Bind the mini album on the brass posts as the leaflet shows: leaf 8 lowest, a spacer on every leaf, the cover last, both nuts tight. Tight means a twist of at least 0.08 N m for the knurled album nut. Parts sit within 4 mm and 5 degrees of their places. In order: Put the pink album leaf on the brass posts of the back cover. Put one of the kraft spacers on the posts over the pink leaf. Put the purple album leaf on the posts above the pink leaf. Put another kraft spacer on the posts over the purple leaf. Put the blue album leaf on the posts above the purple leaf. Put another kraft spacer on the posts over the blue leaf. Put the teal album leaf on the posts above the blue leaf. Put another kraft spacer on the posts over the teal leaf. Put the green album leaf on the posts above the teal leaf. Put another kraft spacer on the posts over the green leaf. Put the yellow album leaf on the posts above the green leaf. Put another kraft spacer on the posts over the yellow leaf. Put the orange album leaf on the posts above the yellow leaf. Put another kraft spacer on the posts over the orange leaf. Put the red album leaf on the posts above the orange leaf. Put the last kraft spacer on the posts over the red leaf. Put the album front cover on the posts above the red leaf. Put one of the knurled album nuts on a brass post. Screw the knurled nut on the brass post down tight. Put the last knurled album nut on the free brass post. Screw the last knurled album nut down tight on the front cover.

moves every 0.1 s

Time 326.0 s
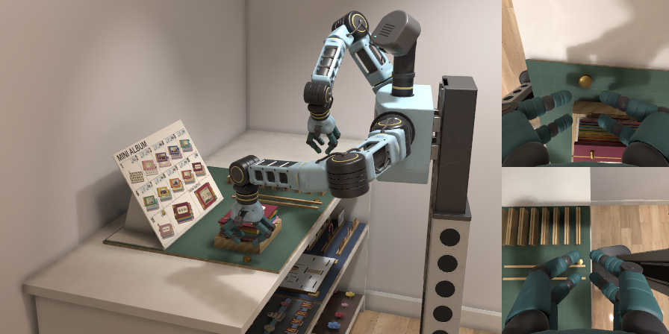C519 R553671779517588545593500464011t519487630i519514631m481514631r481486631e575582812 L492710678503600509404500529032t519524609i519476609m481476609r481524609e550642627

hold
hold
L499497496497506501500
L496495492495513503500
R501500501 L494493488493518504500
L493492487493520504500
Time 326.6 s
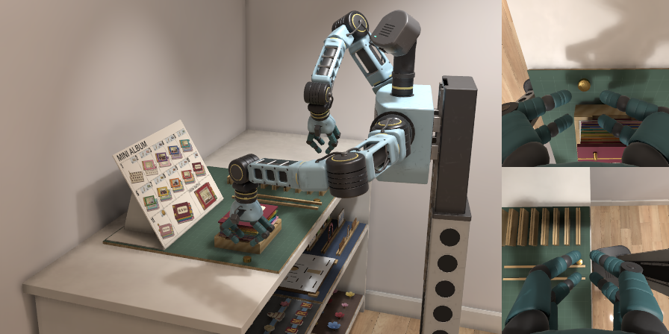C519 R553670779517588545593500464011t519487630i519514631m481514631r481486631e575582812 L491708676501600504408499540032t519524609i519476609m481476609r481524609e550642627

L493492487492521504500
L494494488492521504500
L496502491493519504500
L498509495494516504500
L500509498
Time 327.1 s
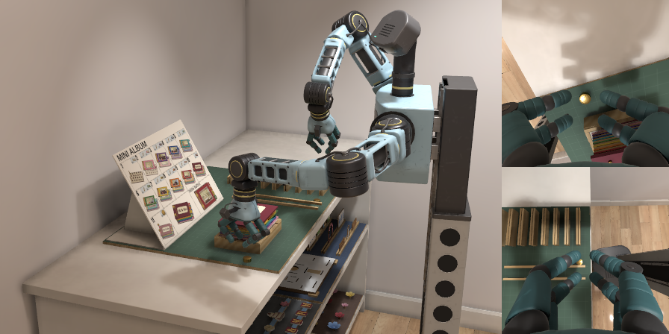C519 R553671779517588545593500464011t519487630i519514631m481514631r481486631e575582812 L488708671495600495424500564032t519524609i519476609m481476609r481524609e550642627

L500505500498505502500
hold
hold
hold
L501512500
